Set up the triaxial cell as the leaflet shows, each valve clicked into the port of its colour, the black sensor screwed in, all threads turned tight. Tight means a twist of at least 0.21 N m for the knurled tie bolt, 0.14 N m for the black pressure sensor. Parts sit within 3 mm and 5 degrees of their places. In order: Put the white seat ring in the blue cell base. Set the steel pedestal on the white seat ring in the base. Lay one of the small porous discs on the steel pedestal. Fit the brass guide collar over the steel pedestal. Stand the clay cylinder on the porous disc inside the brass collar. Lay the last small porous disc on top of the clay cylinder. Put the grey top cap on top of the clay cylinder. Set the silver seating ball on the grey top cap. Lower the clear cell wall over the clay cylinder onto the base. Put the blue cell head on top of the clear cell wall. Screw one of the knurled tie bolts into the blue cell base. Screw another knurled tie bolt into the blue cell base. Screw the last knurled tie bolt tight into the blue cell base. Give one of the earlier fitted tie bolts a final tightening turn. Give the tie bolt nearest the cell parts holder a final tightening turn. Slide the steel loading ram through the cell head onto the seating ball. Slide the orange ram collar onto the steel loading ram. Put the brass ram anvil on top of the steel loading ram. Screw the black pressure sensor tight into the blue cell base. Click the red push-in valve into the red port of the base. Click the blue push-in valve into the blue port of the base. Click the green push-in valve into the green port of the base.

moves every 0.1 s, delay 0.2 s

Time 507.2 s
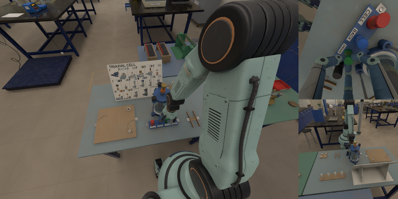C555 R533665325499600500475500597018t500484645i515508646m485509646e541520298

Rt500492500i508505499m493504499
Rt500491501i507505500m492505500
Rt500494501i505503501m495503501
hold
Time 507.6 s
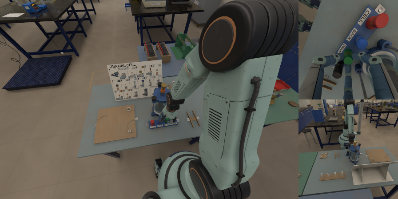C555 R533665325499600500475500597031t500476645i521512645m479512645e541520298

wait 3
R500499500
R500493500
R501486500
R504481498
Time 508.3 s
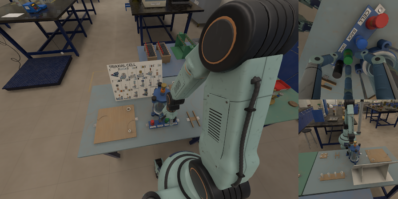C555 R533664325499600500475500597039t500473646i524514646m476514646e541519297

R508479497
R518476494
R528473490
R536471487
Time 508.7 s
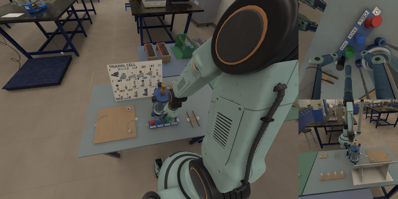C555 R535656325499600500475500597039t500473646i524514646m476514646e545513287

R539472486500500499500
R538474486
R536477487
R529484490
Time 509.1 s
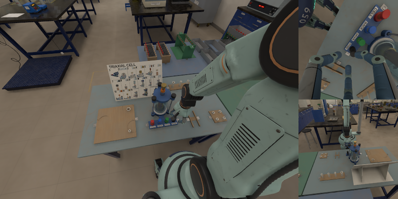C555 R551643319499600501475499597039t500473646i524514646m476514646e551507270

R519492493
R510498497
hold
R501500500
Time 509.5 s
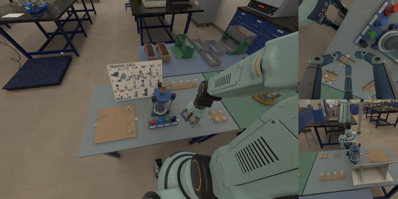C555 R562637315499600501475499597039t500473646i524514646m476514646e552505264

hold
R500500500
hold
hold
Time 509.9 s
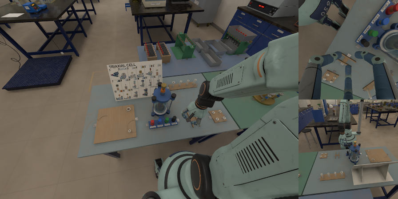C555 R563637315499600500475500597039t500473646i524514646m476514646e552505264

hold
hold
hold
hold
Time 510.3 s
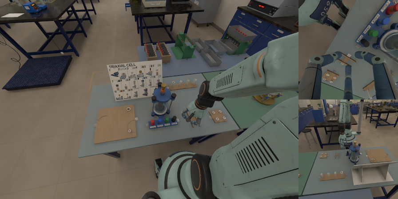C555 R562637315499600500475500597039t500473646i524514646m476514646e552505264

hold
hold
hold
hold
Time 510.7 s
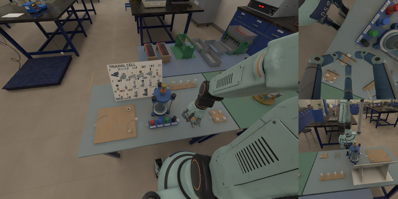C555 R562637315499600500475500597039t500473646i524514646m476514646e552505264

done
